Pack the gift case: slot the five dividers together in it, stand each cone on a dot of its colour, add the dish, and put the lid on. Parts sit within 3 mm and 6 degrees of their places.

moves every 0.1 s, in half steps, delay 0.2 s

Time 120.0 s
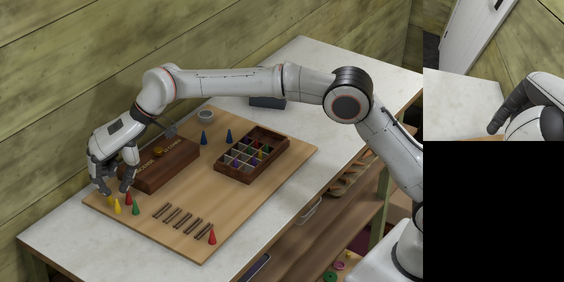C536 R436770579495600498404495471006t521547676i522586678m509562605r486557594l470555585e570703571

R503498499
hold
hold
hold
R503514499
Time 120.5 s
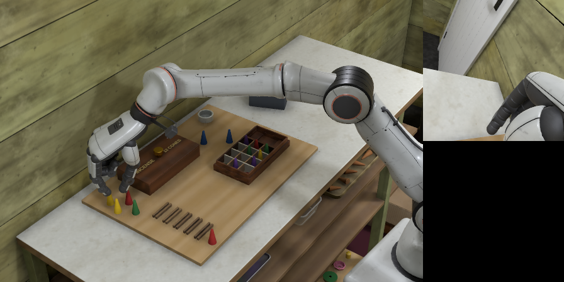C536 R436770579495600498404495471006t521547676i522586678m509562605r486557594l470555585e570703571

R503528499
R503536499
R503530499
R503518499
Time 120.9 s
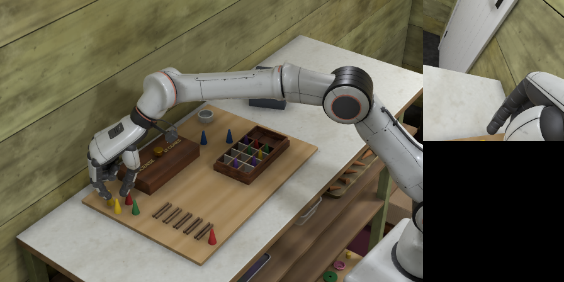C536 R436775579495600498404495471006t521547676i522586678m509562605r486557594l470555585e569703571

hold
hold
hold
Rt500501500i500498500
R503502499t500503500i500496500
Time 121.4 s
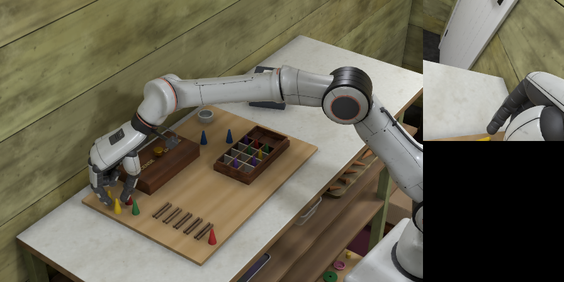C536 R436777579495600498404495471006t521547676i522586678m509562605r486557594l470555585e569703571

hold
Rt500503500i500496500
Rt500503500i500496500
Ri501496500
Rt500503500i501495500
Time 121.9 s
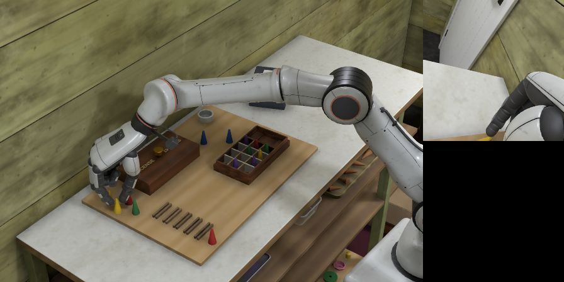C536 R436777579495600498404495471000t521551676i523581678m509562605r486557594l470555585e569703571

Rt500503500i501495500
Rt500501500i500498499
R502498501t501507498i501493497m500500497r500500498l500500498
R503482502t501513496i502487495m500499495r500500496l501500496
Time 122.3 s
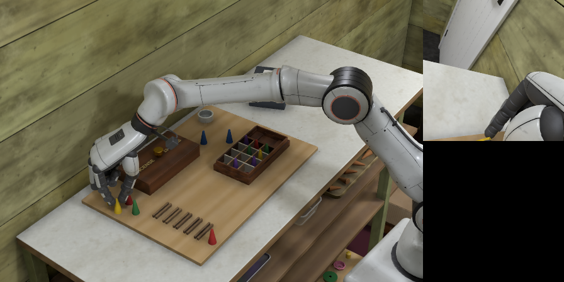C536 R436777579495600498404495471000t521552677i523578679m509562605r486557594l470555585e569703571

R507460504t501515495i502486495r500500496
R524436515t501515495i502485495m500500495r500500496l501501496
R544428527500502500500t502515495m500500495r500500496l501501496
R567444544500504500500r500500496
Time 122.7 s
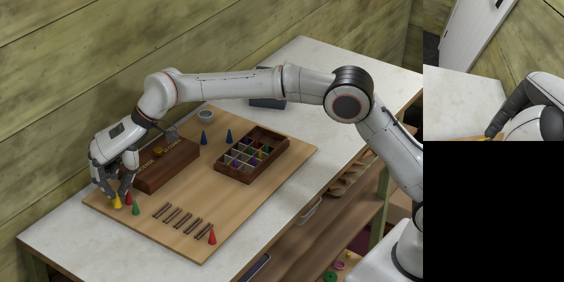C536 R438769580495600498404495471000t521554676i523577678m509561600r486557589l470556580e572701571

R583472556m500500496r500501496l500501497
R591494563498504499500m500500496r500501496l500501497
R593504562498506499500
R595508563499504497500m500501496r499501497l500501497
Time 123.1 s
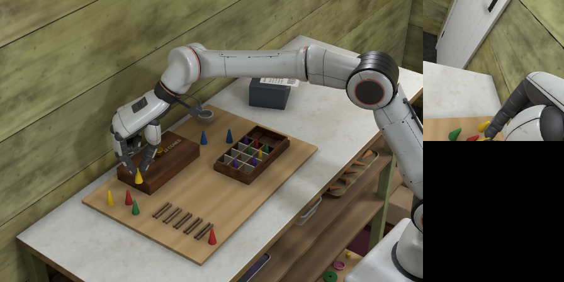C536 R454761592494600498404494474000t521554676i523577678m509562594r486558584l470557576e586692572

R595506563501504498500
R597508564499504497500m500501497r499502498l500501498
R593508562500504496500
R594508565500504496500
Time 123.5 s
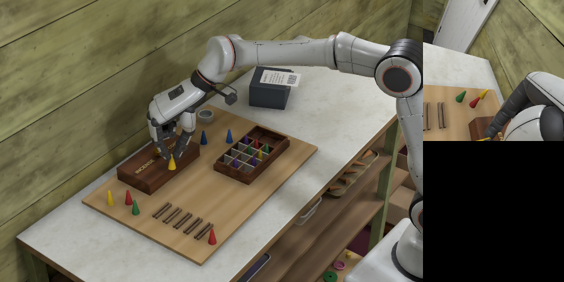C536 R474762606493600498403493478000t521554676i523577678m509563590r486559581l469559573e600686571

R594508565499504497500m500501499r500502499
R596508566499506497500
R593508562
R590510560502504497500
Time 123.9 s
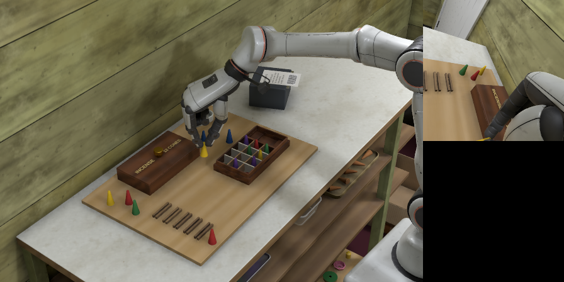C536 R494764620494600498402493482000t521554676i523577678m509564589r486561580l469559572e610684570

R584514559501504498500
R560518539499502497500
R540524527500502496500
R519516512
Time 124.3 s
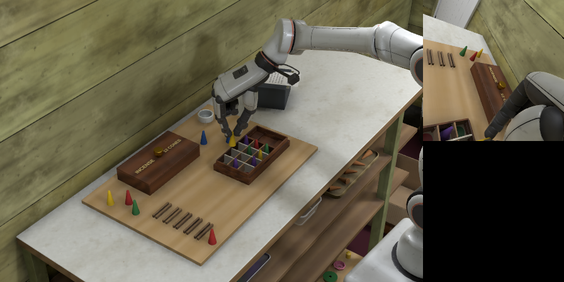C536 R511766632493600499402493484000t521554676i523577678m509564589r486561580l469559572e615683569

hold
hold
hold
hold
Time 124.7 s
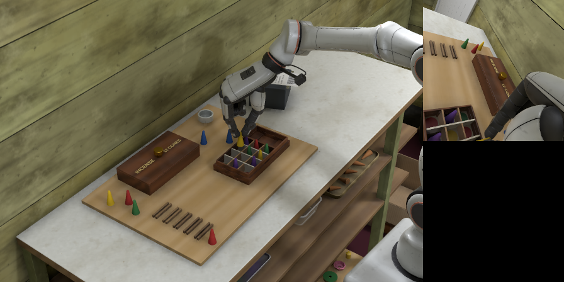C536 R513768634495600499401495485000t521554676i523577678m509564589r486561580l469559572e615683569

hold
R501502498
hold
R501502498
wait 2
R500516500
R498528499
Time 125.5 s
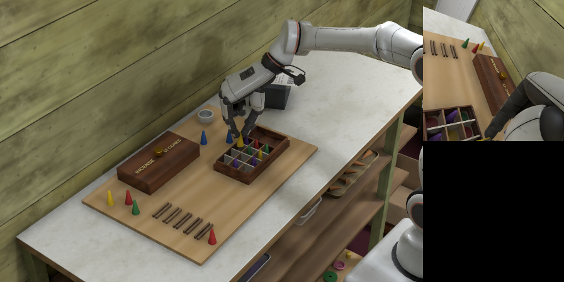C536 R513768633495600499401495485000t521554676i523577678m509564589r486561580l469559572e615683569

R499532497
R501526498
R503516499
hold
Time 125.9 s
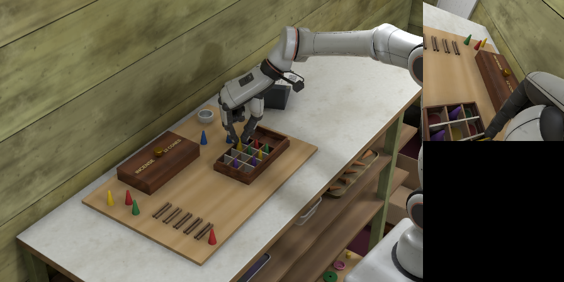C536 R513774633495600499401495485000t521554676i523577678m509564589r486561580l469559572e614683570

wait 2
R501502498t502512496i502489496
Rt501504499i501496499
R500502500t500499500i500501500
Rt500499500i500501500
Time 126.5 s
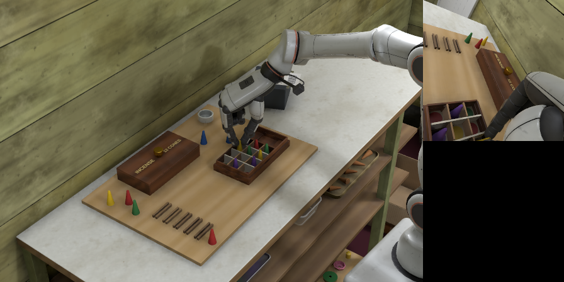C536 R513775633495600499401495485000t521553676i523577678m509564589r486561580l469559572e614683570

Rt500498500i500502500
Rt500498500i499502500
Rt500495500i499506500m500499502r500499502l500499502
Rt500496500i499506500m500500503r500500505l501496504
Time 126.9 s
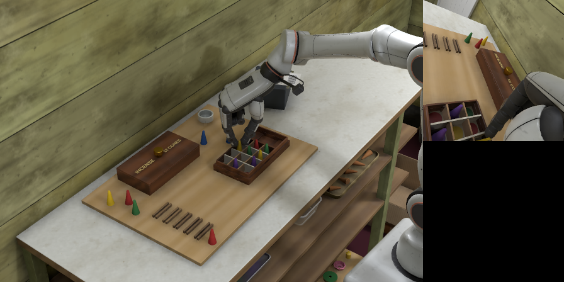C536 R513775633495600499401495485000t521551676i523579678m509564589r486561580l469559572e614683571

Rt500499500m500498509r500499506l501498507
Rm500499506r500499504
Rm499499509r500496506l500500503
Rm499500508r500497505l500500502
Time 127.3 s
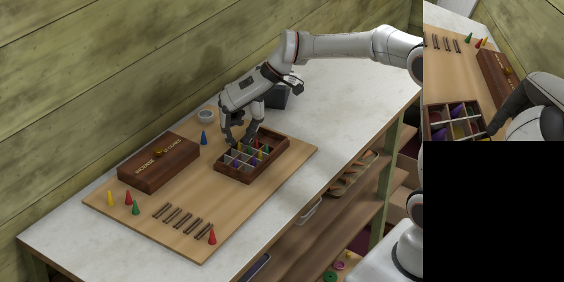C536 R513775633495600499401495485005t521548676i522585678m509562597r486560586l470556579e614683571

Rr500498505l500500502
Rt500499500r500500503l501500502
Rm500500502r500500503l501500502
Ri499501500m500500501l501500503
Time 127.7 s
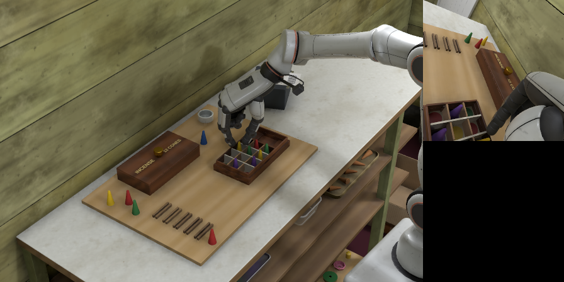C536 R513775633495600499401495485005t521548676i522585678m509562604r486557592l470556582e614683571

R502488497t500499500
R500470493i500501500
R493462465
R487470433l500499501
R481484409
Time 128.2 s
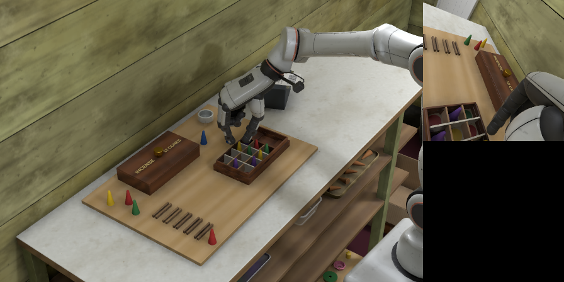C536 R512770632495600500401495485006t521547676i522586678m509562605r486557594l470556584e616682568

R479496400
R480504396
R478506395
R476506394499498502500
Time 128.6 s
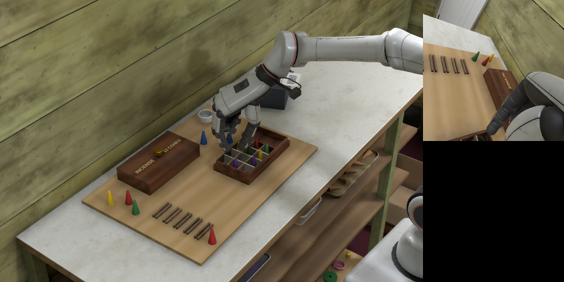C536 R508767612495600500401495485006t521547676i522586678m509562606r486557594l470555585e623681559

R478506395
R480506396
R478506398
R477506396
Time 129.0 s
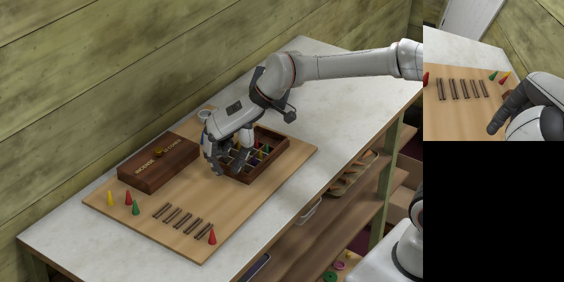C536 R503768588495600500401495484006t521547676i522586678m509562606r486557594l470555585e629681556

R477506396
R478506402
R479506408
R486504428
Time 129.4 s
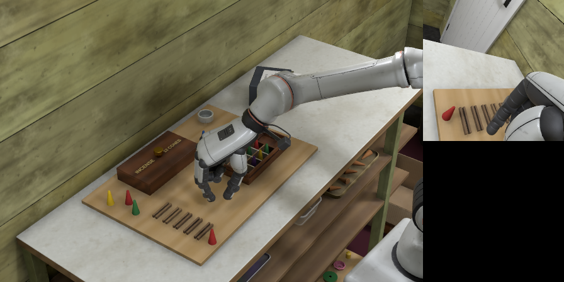C536 R497769565495600500401495484006t521547676i522586678m509562606r486557594l470555585e630681556

R491502450
R496502476
R500502493
hold
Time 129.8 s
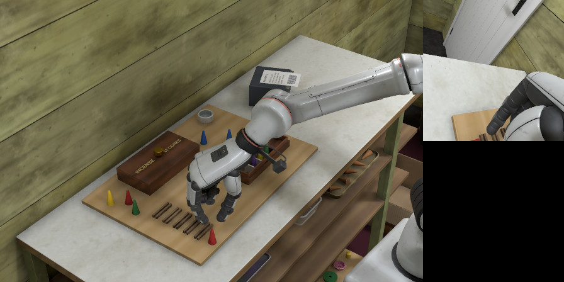C536 R494770551495600500401495484006t521547676i522586678m509562606r486557594l470555585e629681557

hold
hold
hold
R501502503
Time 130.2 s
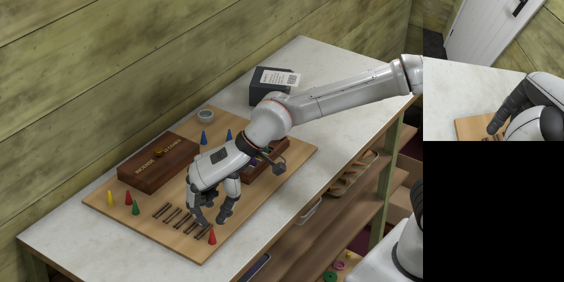C536 R494770550495600499401495484006t521547676i522586678m509562606r486557594l470555585e629681557

R502502504
hold
hold
hold
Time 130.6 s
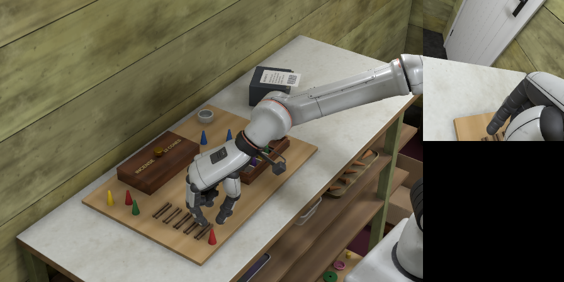C536 R494770551495600499401495484006t521547676i522586678m509562606r486557594l470555585e629681557

R502516501
R502532501
R500538500
R502532501
R502518501
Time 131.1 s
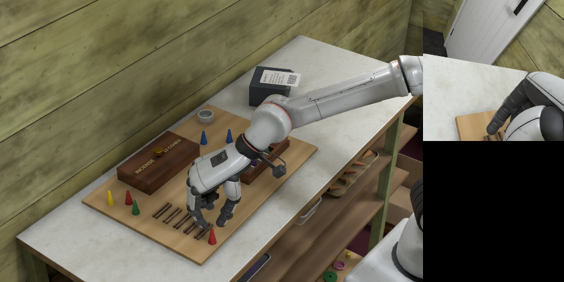C536 R494774551495600499401495484006t521547676i522586678m509562606r486557594l470555585e627681557

R501506503
hold
hold
Rt500502500i500497500
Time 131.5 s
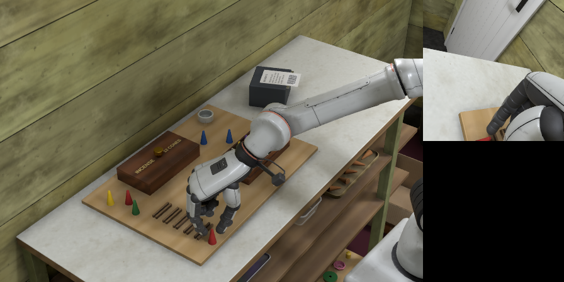C536 R494777551495600499401495484006t521547676i522586678m509562606r486557594l470555585e626681557

R502502501t500505500i500495500
Ri500495500
Rt500504500i500494500
R503502499t500504500i501494500
Rt500504500i501494500
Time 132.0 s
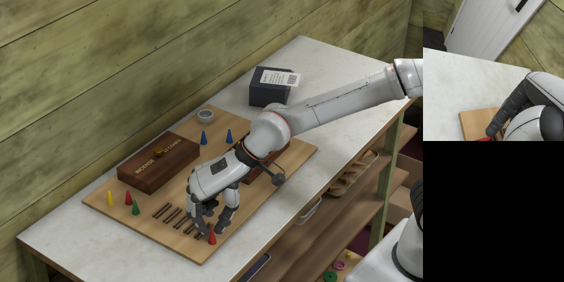C536 R494778551495600499401495484000t521551676i523580679m509562605r486557594l470555585e626681557

R502502501t501502500i501496499
Rt501508497i501491496m500500497r500501497l501501497
R502504501t501514495i502485494m500499495r500500496l501501496
R502500501t502516494i503484494r500500496
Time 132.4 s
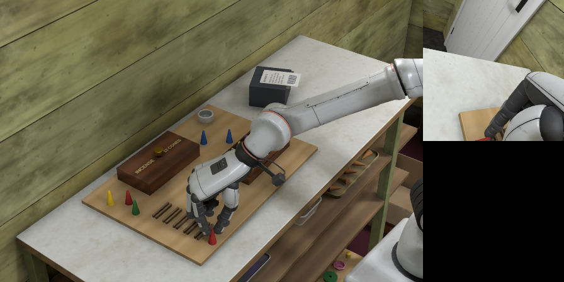C536 R494778551495600499401495484000t521552677i523577679m509562605r486557593l470555584e626681557

R503486507t502516495i503484494m500500495r500500496l501501496
R504472517m500500495r500500496
R509464543r500500496l501501497
R515464570m500500496r500501496l500501497
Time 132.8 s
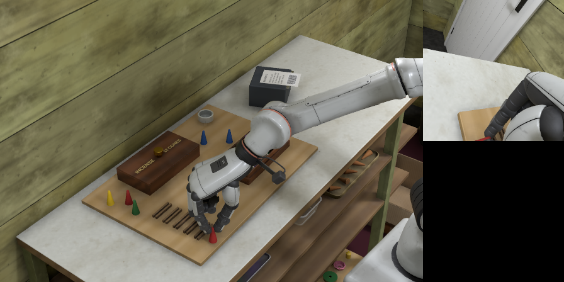C536 R494775552495600499401494484000t521554676i524577678m509562598r486557588l470557579e628681557

R519470591m500500496r500501496l500501497
R518480596
R519484599m500501496r499501497l500501497
R522486602
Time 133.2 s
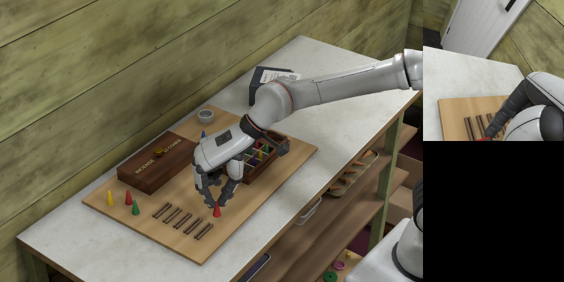C536 R498767573494600499402494484000t521554676i524577678m509562593r487558583l470558575e630681556

R520486601
R520486604m500501498r500502498l500501498
R520488604
R521488600501502498500
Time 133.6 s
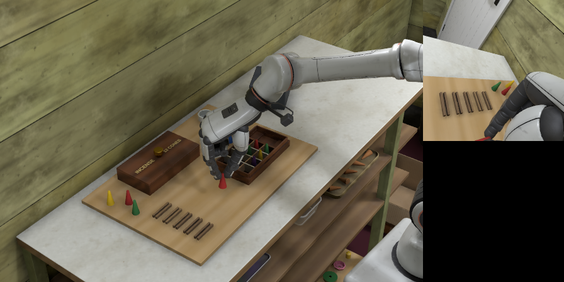C536 R502764593494600499402494484000t521554676i524577678m509563590r486559581l469559573e626681557

R521490600r499502499
R519492599
R518506593
R517524579
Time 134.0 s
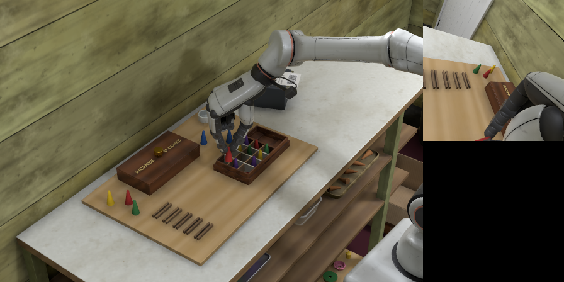C536 R506761615494600499401494484000t521554676i524577678m509564589r486561579l469560572e620681562

R512534552
R505534522
R502522504
hold
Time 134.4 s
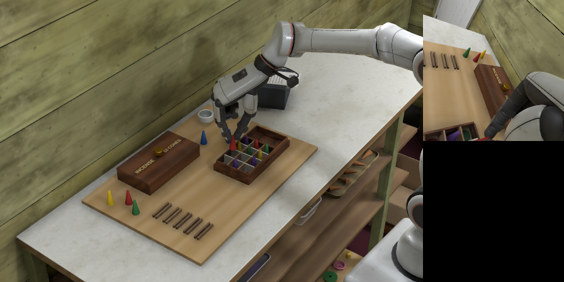C536 R508767627495600499401495484000t521554676i524577678m509564589r485561579l469560572e615682568

R501500498
hold
hold
hold
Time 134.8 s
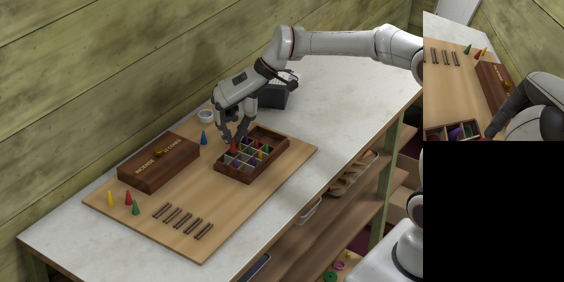C536 R508768627495600499401495485000t521554676i524577678m509564589r485561579l469560572e615682568

hold
R502500497
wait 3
R502514501
R502528501
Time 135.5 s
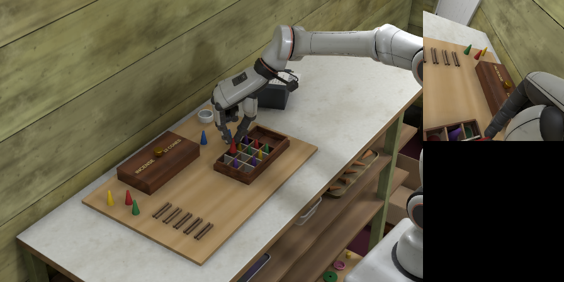C536 R508768627495600499401495485000t521554676i524577678m509564589r485561579l469560572e615682567

R500532500
R500528500
hold
R503506499
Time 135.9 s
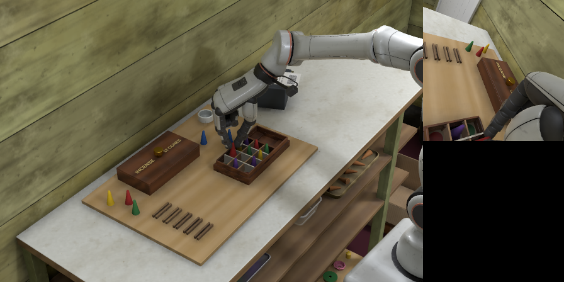C536 R508773627495600499401495485000t521554676i524577678m509564589r485561579l469560572e614683569

hold
hold
Rt502512496i501488496
R502504501t501504499i501496499
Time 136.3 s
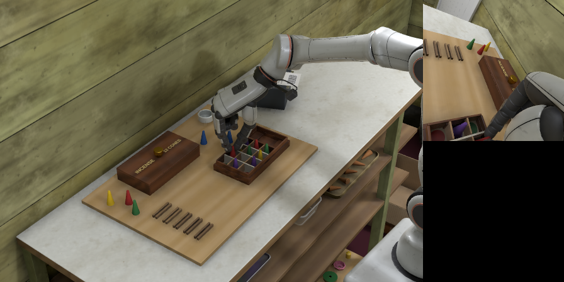C536 R508774627495600499401495485000t521554676i524577678m509564589r485561579l469560572e614683569

Rt500499500i500501500
Ri500501500
R501500498t500498500i500502500
Rt500498500i500502500
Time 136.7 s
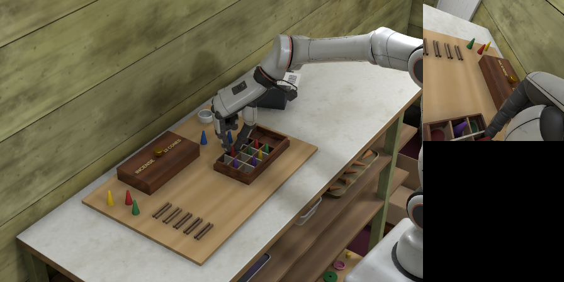C536 R508775627495600499401495485000t521552677i523579679m509564589r485561579l469560572e614683569

Rt500495500i499506500m500499502r500499502l500499502
Rm500500503l501496504
Rt500498500m500498510r500497508l500498506
R503498499i499502500m500499506r500498506l502497505
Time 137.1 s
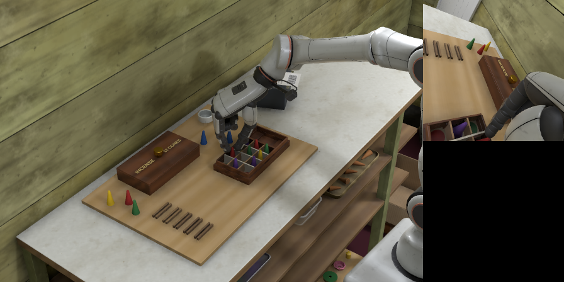C536 R508775627495600499401495485003t521548677i523582678m509563590r486560580l469559573e614683569

R501484498t500499500i499502499m500497507r501496506l501499507
R497470498t500499500m500498505r500498505l501499506
R474466484i500501500m500499505l500500505
R449468469m500500503r500500503
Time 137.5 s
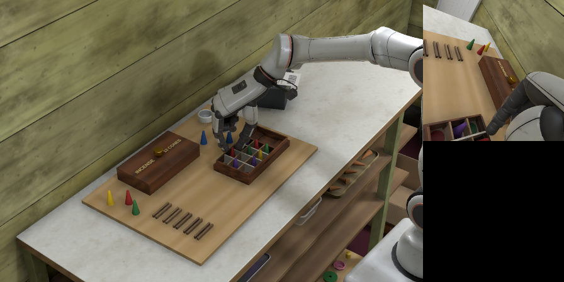C536 R508771627495600499401495485005t521547676i522586678m509560601r486556589l470555582e614683568

R428482456m500501502r500501502
R420500451m500501502r500501502
R416508446m500501502r500501502
R418506447m500501502l501500500
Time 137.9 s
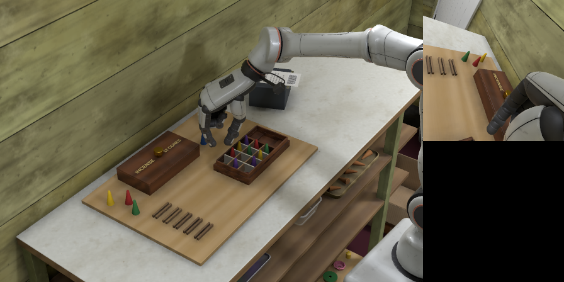C536 R493767618496600499401496484006t521546676i522587678m509561604r486557593l469555584e609684569

R417506449
R417506449
R416506446
R413506447500498504500
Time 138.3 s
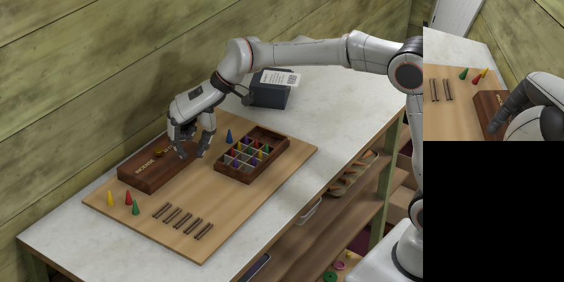C536 R477768608496600499401496484007t521546676i522587678m509562606r486557594l470556584e599687571

R415506448
R417506449
R420504451501500503500
R428504456
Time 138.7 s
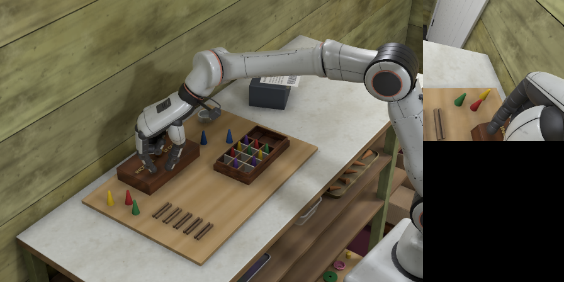C536 R458769596496600499401496483007t521546676i522587678m509562606r486557594l470556584e586692572

R445504466
R465504476
R485500491
hold
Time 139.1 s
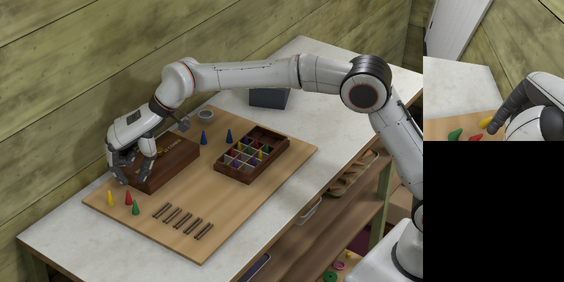C536 R443770588496600499401496483007t521546676i522587678m509562606r486557594l470556584e576698571

hold
hold
hold
hold
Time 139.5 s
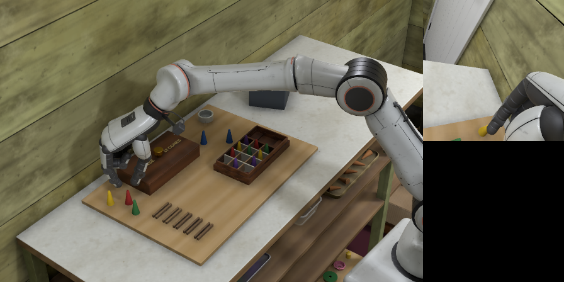C536 R442770587495600499402495483007t521546676i522587678m509562606r486557594l470556584e576698571

hold
hold
R503500502
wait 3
R503514499
